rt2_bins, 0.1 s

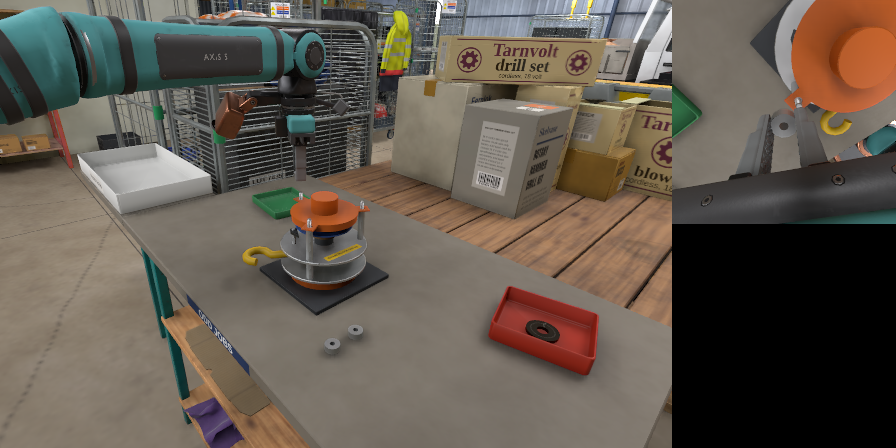R 722 95 200, 0 0 -100, -49 -87 0, 22. Base. Camera 260 -521 454, 61 66 -43, 74 -67 2

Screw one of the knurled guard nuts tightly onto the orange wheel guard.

0 127 126 122 129 128 156 255 128 128 128
